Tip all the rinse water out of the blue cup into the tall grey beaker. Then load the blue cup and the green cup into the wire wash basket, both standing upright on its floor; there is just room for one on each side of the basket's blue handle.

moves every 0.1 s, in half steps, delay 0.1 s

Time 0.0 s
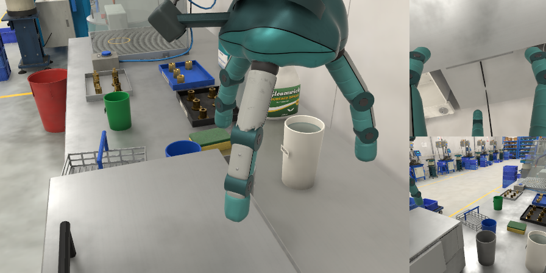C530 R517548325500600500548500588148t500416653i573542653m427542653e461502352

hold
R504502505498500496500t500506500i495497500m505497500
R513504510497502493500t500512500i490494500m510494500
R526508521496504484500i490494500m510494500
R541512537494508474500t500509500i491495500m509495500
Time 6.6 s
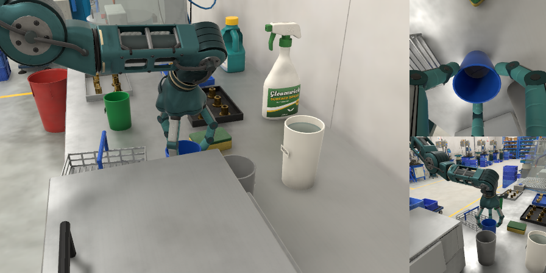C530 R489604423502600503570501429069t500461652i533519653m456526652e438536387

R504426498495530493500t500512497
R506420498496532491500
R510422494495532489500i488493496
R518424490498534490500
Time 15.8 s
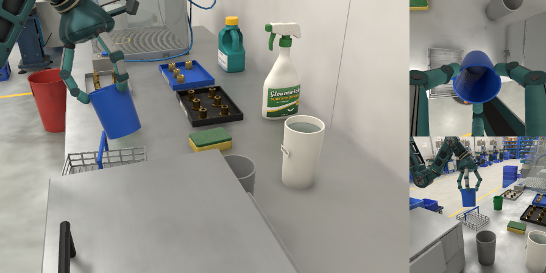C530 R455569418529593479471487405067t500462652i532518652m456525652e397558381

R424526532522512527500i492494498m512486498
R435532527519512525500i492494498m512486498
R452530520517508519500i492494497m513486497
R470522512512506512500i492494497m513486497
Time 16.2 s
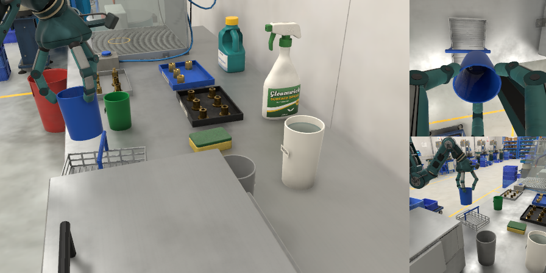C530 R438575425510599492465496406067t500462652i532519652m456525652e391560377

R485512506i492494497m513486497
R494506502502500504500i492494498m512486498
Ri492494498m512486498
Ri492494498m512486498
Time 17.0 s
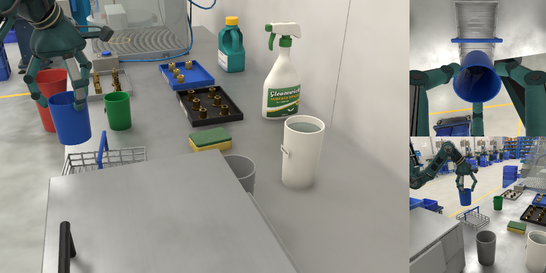C530 R433579427503600498463499407067t500462652i532519652m456525652e388561373

R506548498i492494498m513486497
R502558499i492494498m513486497
R500562500i492494498m513486497
R500560500502500499500i492493497m512486497
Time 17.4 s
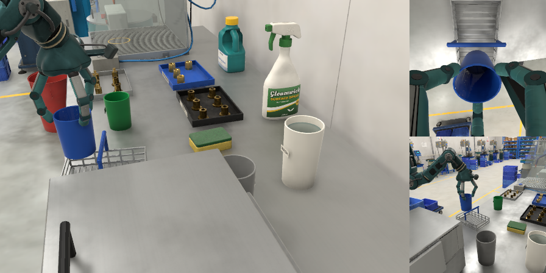C530 R434588427503600498463499407067t500462652i532519652m456525652e385561370

R500558500i492493497m512486497
R499552498i492493497m512486497
R499542498t499511497i492494498m512486498
R500530500i492494498m512486498
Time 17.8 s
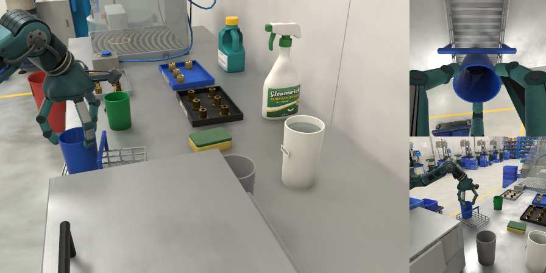C530 R434602427503600499463500407067t500462652i532518652m456525652e380561366

R501518502i492494498m512486497
R500510500t499512497i492494498m513486497
Ri492494498m513486497
Rt499511497i492493498m512486498
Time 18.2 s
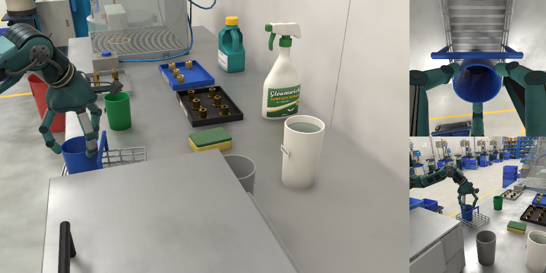C530 R434605427503600499463500407067t500462652i532519652m457525652e380561365

Ri492493498m512487498
Ri492493498m512487498
Rt500506499i496497499m506493499
Rt500501500i499500500m501500500
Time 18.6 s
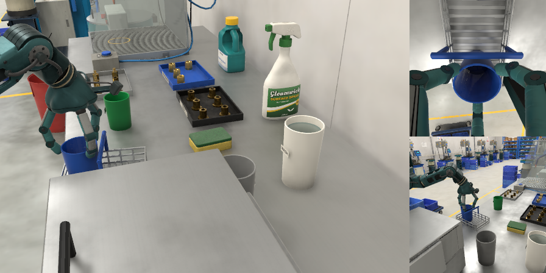C530 R434605427503600499463500407067t500462652i532519652m457525652e380561365

Rt500499500i501501500m499500500
Rt500498500i502501500m499501500
Rt500498500i502501500m499501500
Rt500498500i502501500m498501500
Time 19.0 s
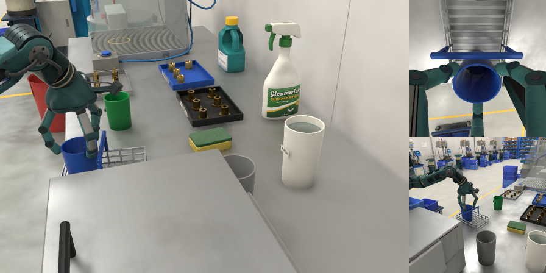C530 R434606427503600499463500407071t500460652i534519652m455526652e380561365

Rt500489500i510506500m493504500
Rt500484500i515508500m489507500
Rm491505500
Rm496502500
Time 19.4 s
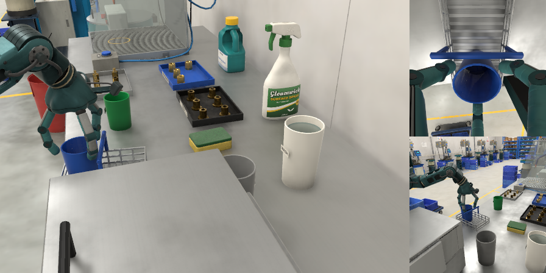C530 R434606427503600499463500407093t500448653i544525653m447531652e380561365

Rt500497500m501500500
Ri502501500m503498500
Ri502501500m504498500
Rt500499500m504498500
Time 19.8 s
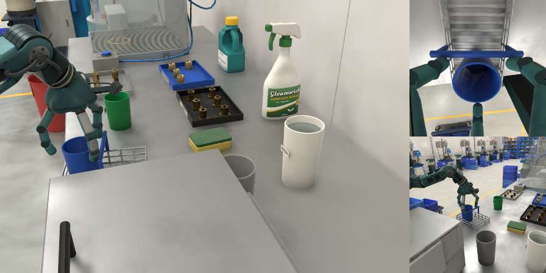C530 R434606427503600499463500407100t500443652i548528652m446531652e380561365

R500488500m503498500
R500466500
R502448516500496500500
R504440546501488502500
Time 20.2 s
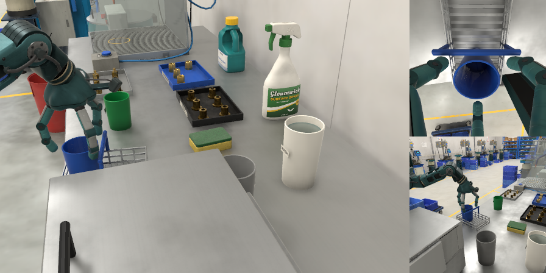C530 R434602427503600499463500407099t500443652i550529652m450529652e380561366

R508452577503480503500
R511474598503476503500
R510494606503476503500
R509504609503476503500
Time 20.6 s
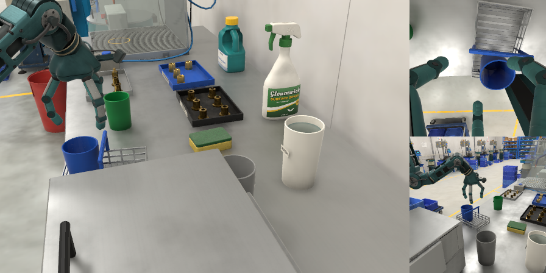C530 R436593444502600501477502403099t500443652i550529652m450529652e393559381

R510508606505476502500
R510510606507476501500
R510512606506478500500
R511514608506478500500
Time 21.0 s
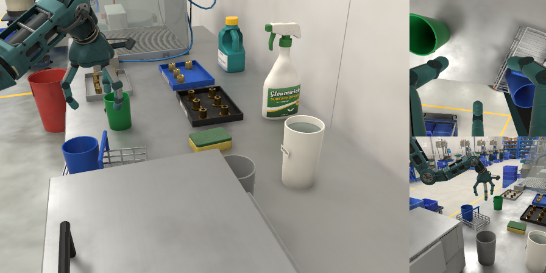C530 R438595467500600504495504400099t500443652i550529652m450529652e402553397

R510516602507478501500
R508516588505480502500
R506512565504484500500
R504508540
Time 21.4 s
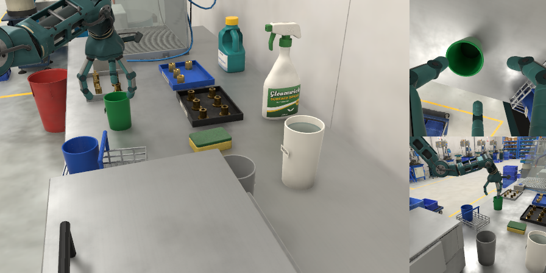C530 R439598488498600506510506401099t500443652i550529652m450529652e408543411

R503504518504496498500
hold
hold
hold
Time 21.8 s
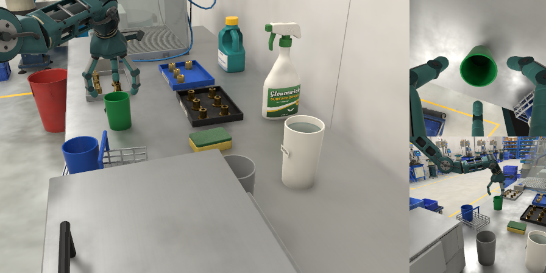C530 R439598491498600508513508401099t500443652i550529652m450529652e409542413

hold
hold
R501512502t500502500i497498500m503498500
R501526502t500504500i495497500m505497500
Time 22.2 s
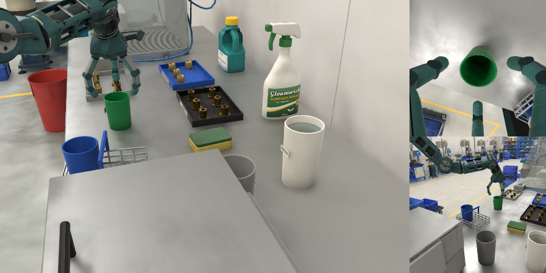C530 R440598491498600508513508401099t500443652i550529652m450529652e409542413

R500534500
R500534500t500504500i495497500m505497500
R500532500t500504500i496497500m505497500
R500528500t500505500i496497500
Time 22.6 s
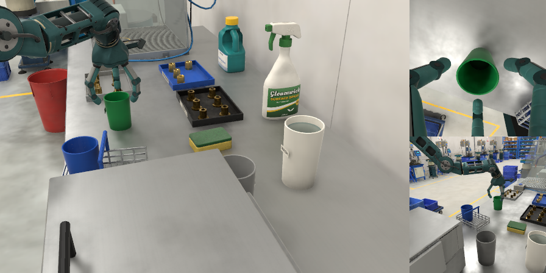C530 R440605492498600508513508401089t500446652i545526652m455526652e409541413

R500522500t500505500i496497500m504497500
R500514500t500505500i496498500m504498500
Rt500505500i496498500m504498500
Rt500505500i496498500m504498500
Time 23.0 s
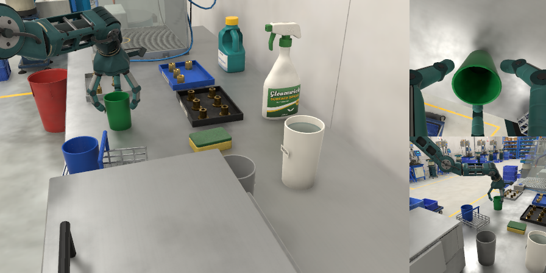C530 R440610492498600508513508401076t500453652i540523652m460523652e410541414

Rt500505500i496498500m504498500
Rt500505500i496498500m504498500
Rt500505500i496498500m504498500
Rt500505500i496498500m504498500
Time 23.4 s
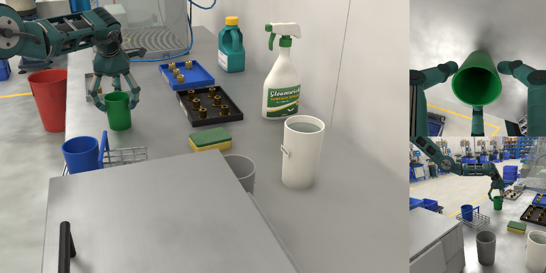C530 R440610492498600508513508401066t500459653i536521652m464521652e410541414

Rt500501500i499500500m500500501
Rt500504499i495497499m505497499
R500498500t500508498i489494497m511494497
R500486500t500512497i485491496m515491495
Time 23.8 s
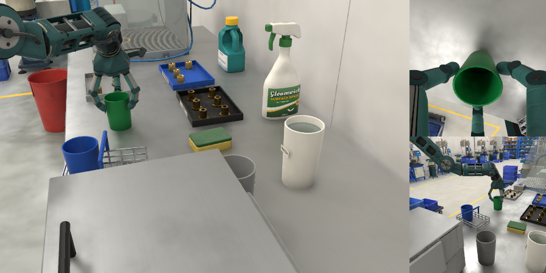C530 R440610492498600508513508401064t500460653i535520652m465520653e410541414

R501468497500498500500
R506444478500492500500
R512426456500486500500
R520424433500482500500
